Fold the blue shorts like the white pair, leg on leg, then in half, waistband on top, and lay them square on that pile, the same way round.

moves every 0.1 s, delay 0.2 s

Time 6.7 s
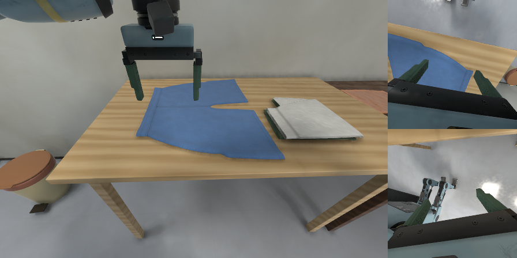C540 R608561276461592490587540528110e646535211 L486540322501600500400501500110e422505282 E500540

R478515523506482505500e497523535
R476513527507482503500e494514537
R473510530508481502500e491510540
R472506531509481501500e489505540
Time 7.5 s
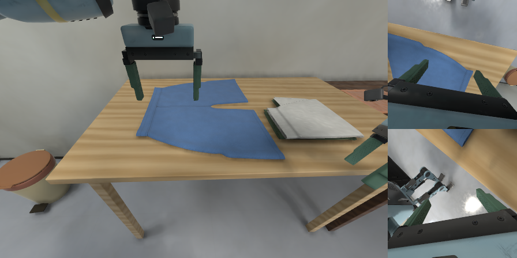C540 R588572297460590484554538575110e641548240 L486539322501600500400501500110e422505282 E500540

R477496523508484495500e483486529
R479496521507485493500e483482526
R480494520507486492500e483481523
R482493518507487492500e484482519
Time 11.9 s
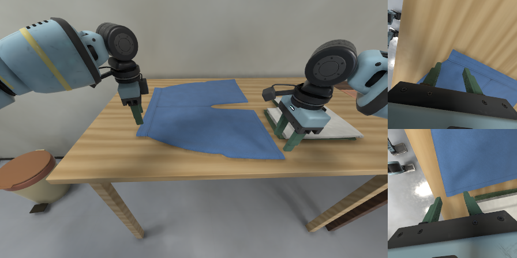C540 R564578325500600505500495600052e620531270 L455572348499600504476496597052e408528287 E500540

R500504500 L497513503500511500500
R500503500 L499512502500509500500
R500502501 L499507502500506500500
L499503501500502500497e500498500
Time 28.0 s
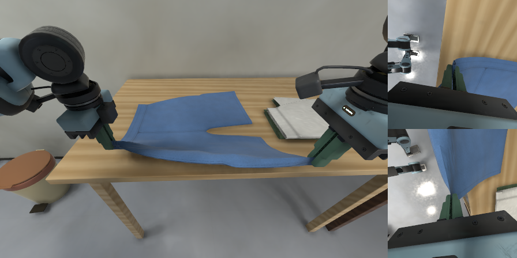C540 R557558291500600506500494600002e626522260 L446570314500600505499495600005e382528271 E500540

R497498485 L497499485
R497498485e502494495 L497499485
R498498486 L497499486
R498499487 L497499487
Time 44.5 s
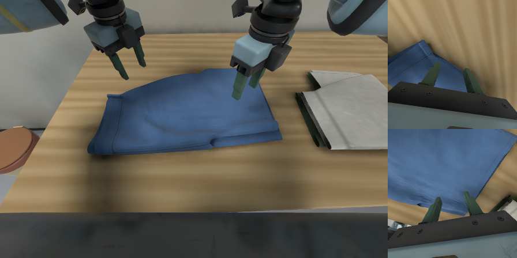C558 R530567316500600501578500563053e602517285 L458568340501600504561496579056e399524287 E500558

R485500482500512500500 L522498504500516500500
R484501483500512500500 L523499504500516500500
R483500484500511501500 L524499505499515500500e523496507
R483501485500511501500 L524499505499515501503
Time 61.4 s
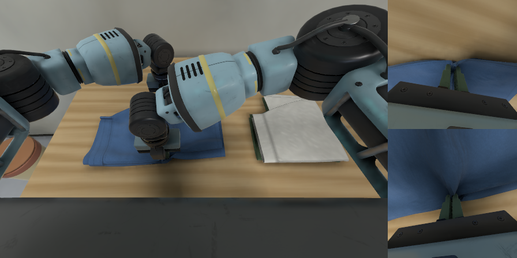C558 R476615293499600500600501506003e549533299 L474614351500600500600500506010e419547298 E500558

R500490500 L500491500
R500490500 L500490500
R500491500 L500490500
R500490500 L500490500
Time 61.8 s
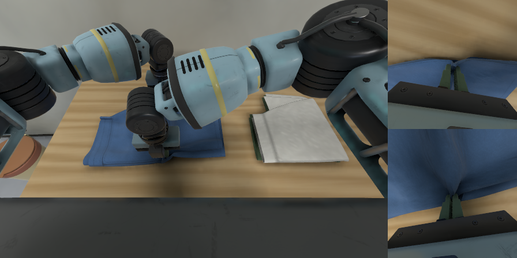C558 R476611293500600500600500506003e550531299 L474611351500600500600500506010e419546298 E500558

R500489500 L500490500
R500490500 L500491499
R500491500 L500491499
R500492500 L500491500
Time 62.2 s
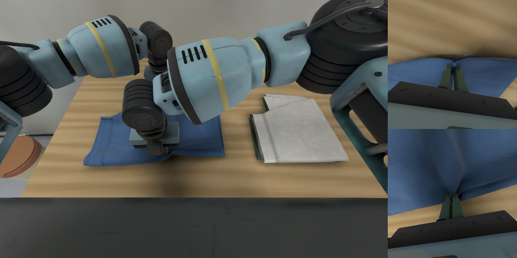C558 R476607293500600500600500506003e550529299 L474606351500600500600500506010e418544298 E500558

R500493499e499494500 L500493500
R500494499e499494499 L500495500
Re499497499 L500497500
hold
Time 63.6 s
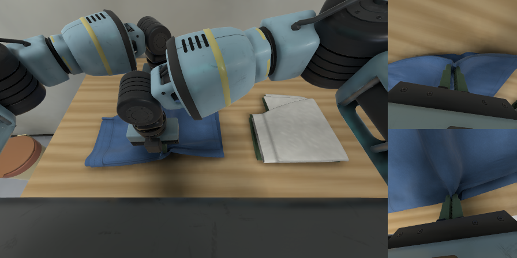C558 R476603293500600500600500506003e551526299 L474604349500600500600500506010e416542298 E500558

L500507494e498500500
L500508495
L500509496
L500510497
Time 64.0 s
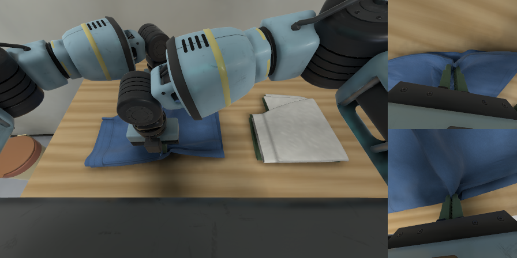C558 R476603293500600500600500506003e551526299 L474607346500600500600500506010e415543297 E500558

L500509497
L500508498
L500507499500500501518
L500505500
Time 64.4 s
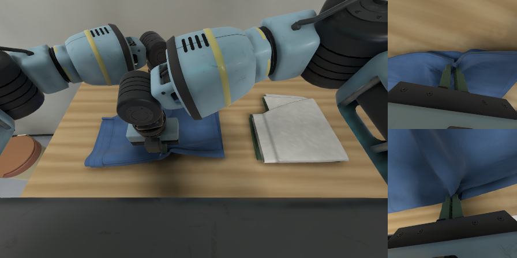C558 R476603293500600500600500506003e551526299 L474610344500600500600500506010e414545297 E500558

L500502500500500500500
hold
L500499500500500500514
hold
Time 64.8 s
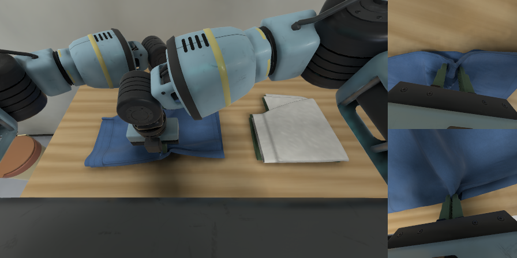C558 R476603293500600500600500506003e551526299 L474612344500600500600500506028e415546297 E500558

hold
hold
L500500500500500500514
hold
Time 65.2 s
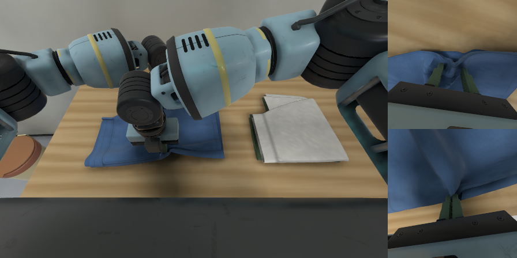C558 R476603293500600500600500506003e551526299 L474612344500600500600500506042e415546297 E500558

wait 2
L500499500
L500496500
L500493501
L500492502
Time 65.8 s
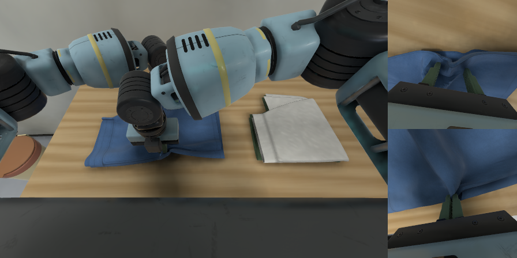C558 R476603293500600500600500506003e551526299 L474612344500600500600500506055e415546297 E500558

L500493504
L500495505
L500497505
L500498504
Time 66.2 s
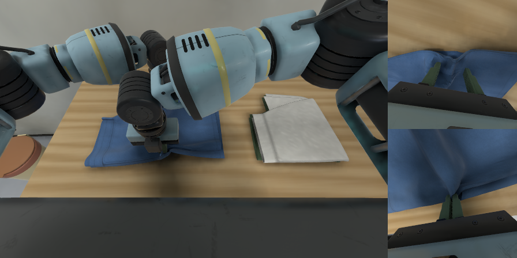C558 R476603293500600500600500506003e551526299 L474609345500600500600500506056e415544297 E500558

hold
hold
hold
L500499504
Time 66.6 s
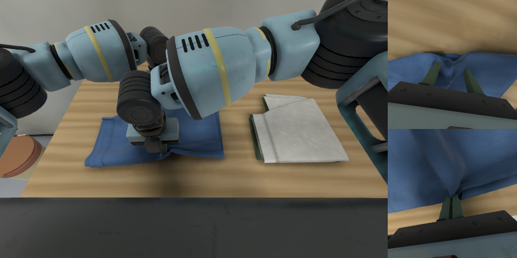C558 R476603293500600500600500506003e551526299 L474608347500600500600500506056e416544298 E500558

L500498510499499500500
L500498513498499500500
L499498514498499500497
L499499515
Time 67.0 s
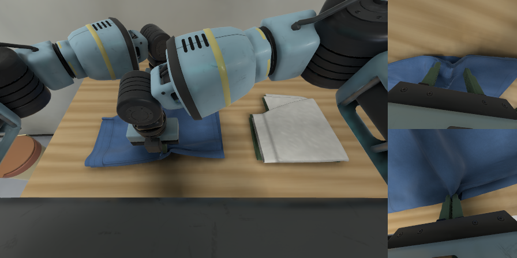C558 R476603293500600500600500506003e551526299 L474607350500600499600500507056e417544298 E500558

L499499515499499500500
L499500513498499500496
L499502512498499500500
L500504511498499500500
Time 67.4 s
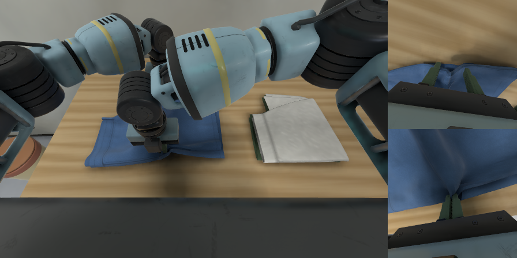C558 R476603293500600500600500506003e551526299 L473607356500600496600500508053e423545299 E500558

L500504509498498500497
L499505506
L499506504499499500500
L500507503498499500500
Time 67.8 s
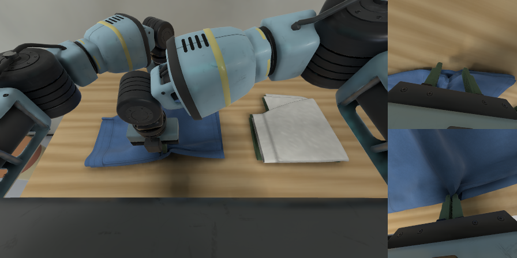C558 R476603293500600500600500506003e551526299 L473608360500600493600500510049e431546300 E500558

L500507501498499500500
L500507500499499501500
L500506499499499501500
L500503497
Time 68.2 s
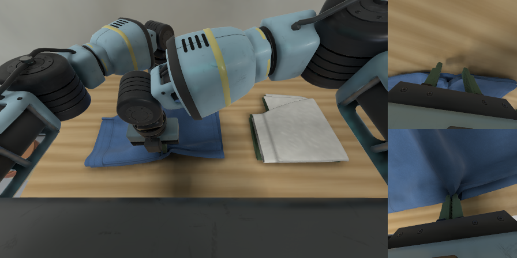C558 R476603293500600500600500506003e551526299 L473612361501600490599501511049e434548300 E500558

L500501496
L500500494e490496500
L500500492
L500500491
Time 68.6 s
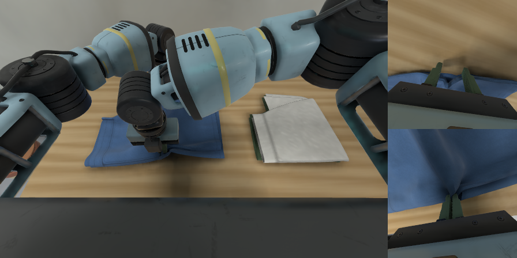C558 R476603293500600500600500506003e551526299 L473613360500599489599501512049e434549300 E500558

L500500491
L501500491
L501500491
L501500491
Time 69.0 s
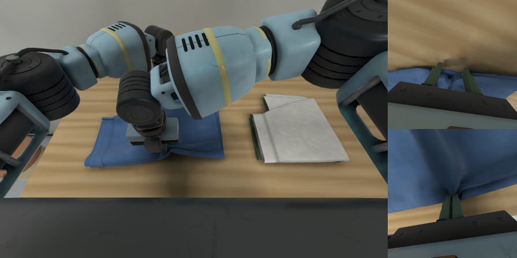C558 R476603293500600500600500506003e551526299 L473613356500599490599501512049e429548300 E500558

L500501491
L500501493500500499497
L501500494
hold
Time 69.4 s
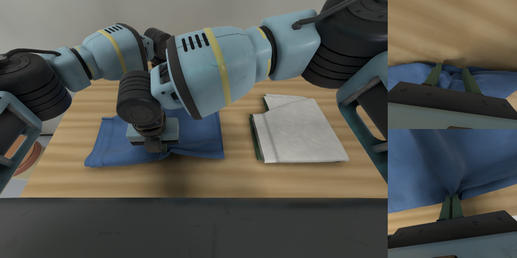C558 R476603293500600500600500506003e551526299 L473613352500599490599501512049e425548299 E500558

L500500499
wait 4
L500501499
L500503499502500500500
L500504499503500501500
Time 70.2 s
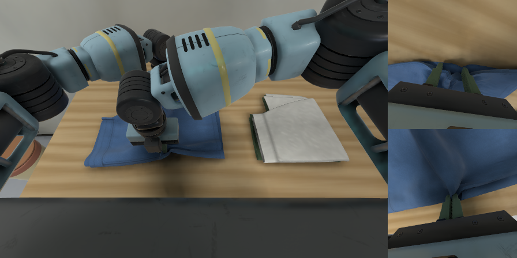C558 R476603293500600500600500506003e551526299 L473613351501599490599501512046e423548299 E500558

L500505499503500501500
L500504499502500500500
L500504499502500499500
hold
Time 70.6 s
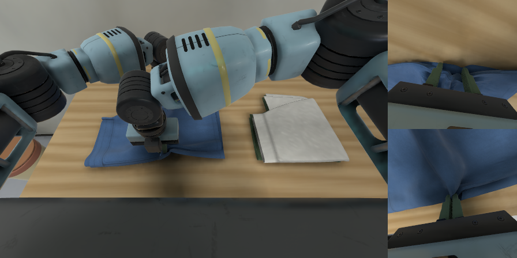C558 R476603293500600500600500506003e551526299 L474614351500600493599501512046e422548299 E500558

hold
L500503500
hold
hold
hold
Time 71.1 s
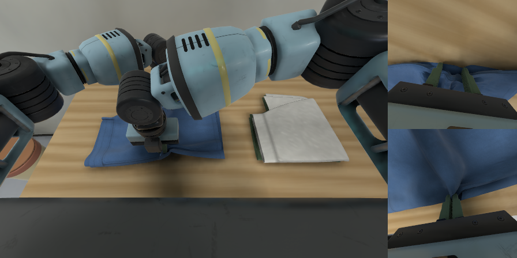C558 R476603293500600500600500506003e551526299 L473615351500600495599500512046e421548299 E500558

L500503500500500500494
hold
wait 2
L500503500500501500495
hold
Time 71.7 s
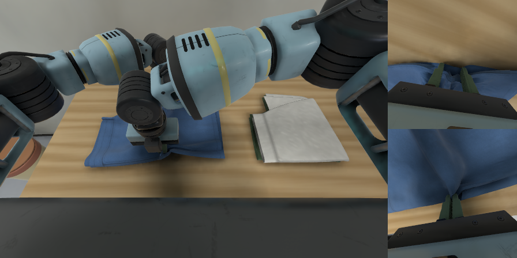C558 R476603293500600500600500506003e551526299 L473615351500600495599501512040e421548299 E500558

hold
hold
L501503500500500500494
hold
hold
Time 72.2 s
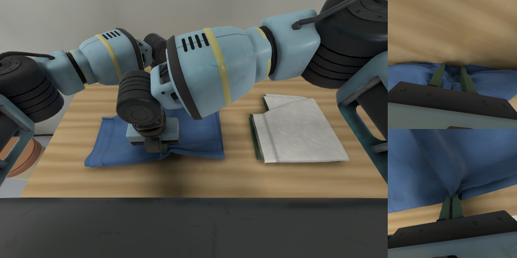C558 R476603293500600500600500506003e551526299 L473615351500600495599501512035e421548299 E500558

hold
L500503500500500499495
hold
hold
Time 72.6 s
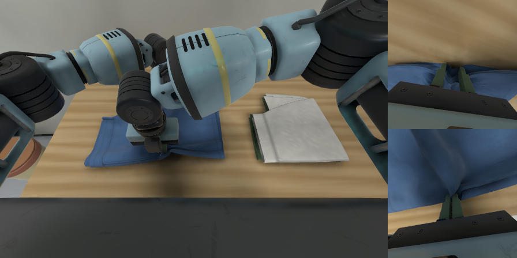C558 R476603293500600500600500506003e551526299 L473615351500600495599501512026e421548299 E500558

hold
L501503500500500500494
hold
hold
hold
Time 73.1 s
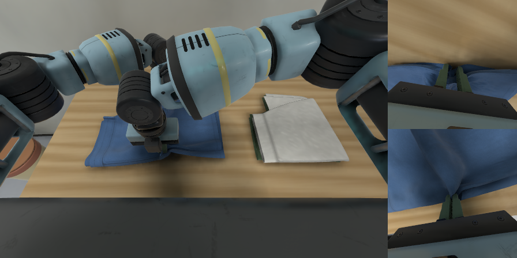C558 R476603293500600500600500506003e551526299 L473615351500600495599501512020e421548299 E500558

L500503500500500500493
hold
hold
hold
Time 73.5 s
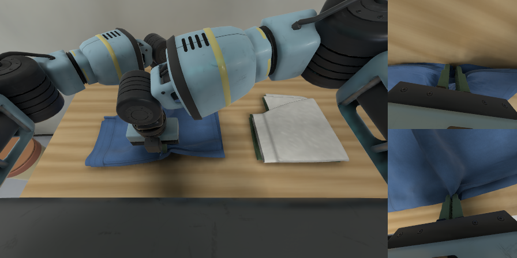C558 R476603293500600500600500506003e551526299 L473615351500600495599501512015e421548299 E500558

L500503500500500500493
L500503500500500500493
R500500501 L500503500500500499494
L500503500500500499494
L500503500500500500495
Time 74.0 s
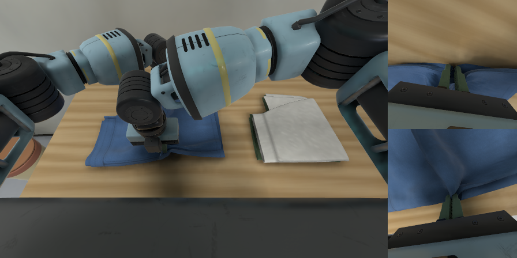C558 R476603293500600500600500506003e551526299 L473615351500600495599501512011e421548299 E500558

L500503500500500500495
L500503500500500500495
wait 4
R500499500 L500500500500501500500
R500497500 L500497501
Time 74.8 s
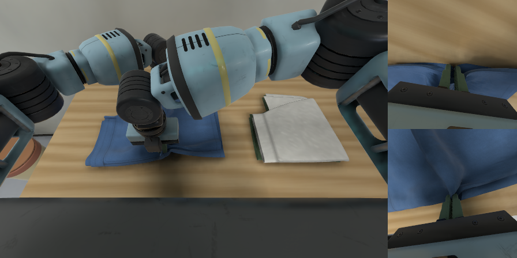C558 R476603293500600500600500506003e551526299 L473615350500600495599500512010e421548299 E500558

R500496500 L500494501501501500500
R500496500 L500491501
R500496500 L500489501501501500500e500491501
R500496500 L500488501
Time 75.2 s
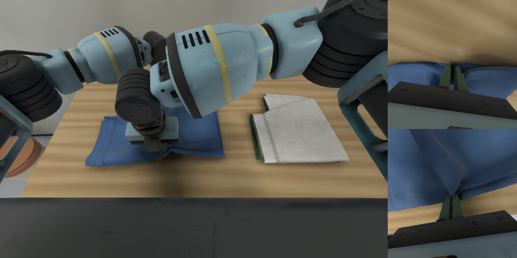C558 R476602293500600500600500506003e551526298 L473613350500600496599500511010e420548298 E500558

R500495500 L500488501501501500500
R500495500 L500488500
R500495500 L500487501501501500500
R500495500 L499487501501502500500
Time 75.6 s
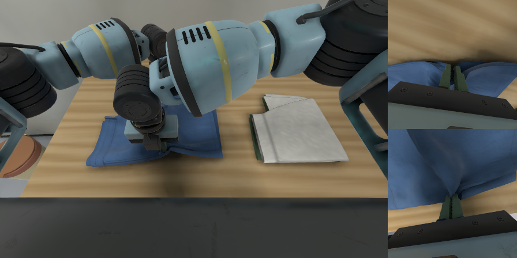C558 R476600293500600500600500506003e551525298 L474608351500600497600500510010e420545298 E500558

R500494500 L499487501
R500494500 L500487501501501500500
R500495500 L500488501501501500500
R501496500 L500488501
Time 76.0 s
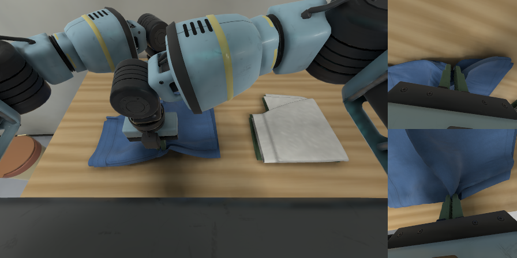C558 R476598293500600500600500506003e551524298 L473602351500600498600500508010e419542298 E500558

R501496500 L500489501501501500500
R500496500 L500490501
R499497500 L500492500
R500497499 L500494500500501500500
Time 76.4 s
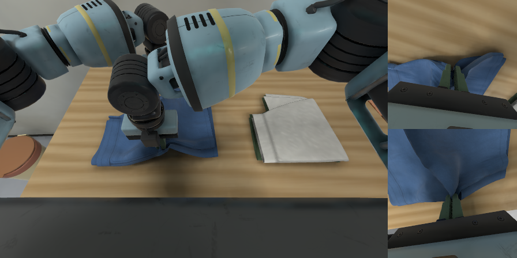C558 R477596293500600500600500506003e552523298 L473597352500600500600500506010e418540298 E500558

R500498499 L500496500
hold
hold
hold
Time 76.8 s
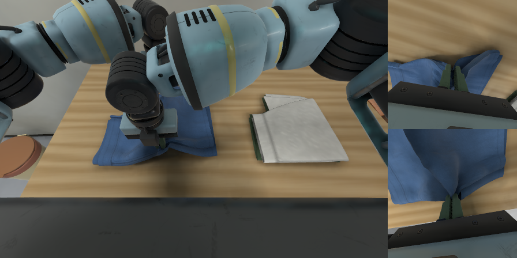C558 R476595293500600500600500506003e552522298 L473595352500600500600500506010e418538298 E500558

hold
R500496500 L501496500
R501493500 L501493500
R501490500 L501490501e500491499
R501489500e500492498 L501489501
R501488500 L501488500
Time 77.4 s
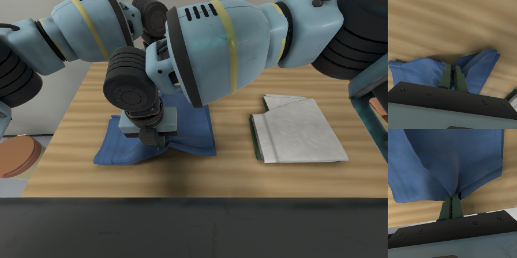C558 R477593293500600500600500506003e552521298 L474593352500600500600500506010e418537298 E500558

R501488500 L501487500
R501487500 L501487500
R501485500 L502486500
R502485500 L502485500
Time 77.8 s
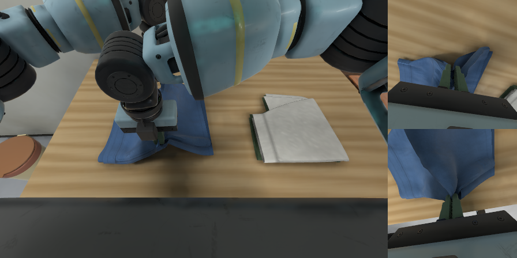C558 R477588293500600500600500506003e553518297 L474588352500600500600500505010e419534298 E500558

R502485500 L501484500
R501484500 L502484500
R501483500 L502484500
R502483499 L501483500
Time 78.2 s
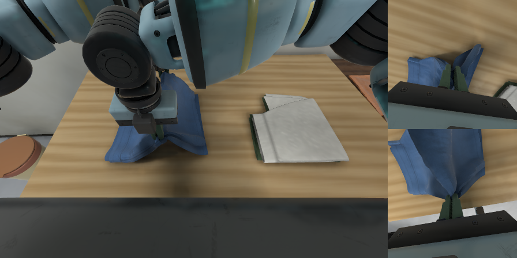C558 R478581293500600500600500506003e554515296 L475581352500600500600500506010e420531298 E500558

R502483499e502488496 L502482500
R501482500 L502482500
R501482500 L502482500500501500500
R502482500 L502482500
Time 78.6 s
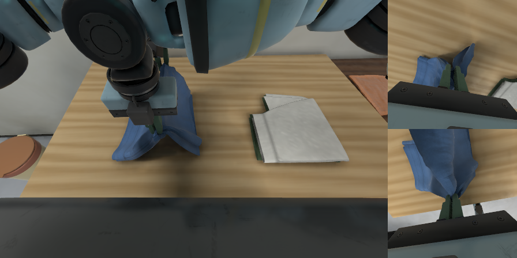C558 R478574293500600500600500506003e555511295 L476573352500600500600500505010e421528298 E500558

R502482500500501500500 L502483500
R501482500 L502482500e505487498
R501483500 L501482500
R502483499 L501482500
